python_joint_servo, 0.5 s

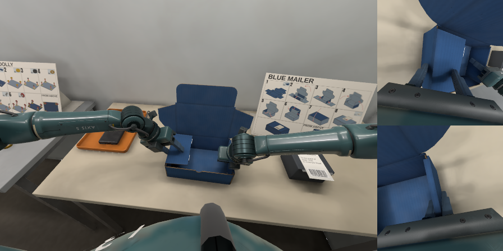R joints 87 30 -116 108 -128 63 94, 472 -103 30, 41 0 -91, -2 -100 -1, 9. L joints 78 52 -95 112 -100 48 58, 450 116 90, 21 -47 -86, -9 -88 46, 59. Torso joints 399. Base. Camera 111 12 533, 74 10 -67, 14 -99 0
right.servo_j([1.515, 0.522, -2.020, 1.878, -2.240, 1.107, 1.636])
right.gripper.move(0.009)
left.servo_j([1.360, 0.914, -1.665, 1.963, -1.743, 0.843, 1.015])
left.gripper.move(0.059)
torso.move(0.399)
base.move(0.000, 0.000, 0.000)

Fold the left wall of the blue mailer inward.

right.servo_j([1.494, 0.529, -2.038, 1.887, -2.326, 1.093, 1.674])
right.gripper.move(0.008)
left.servo_j([1.411, 0.748, -1.728, 1.924, -1.975, 1.053, 1.247])
left.gripper.move(0.049)
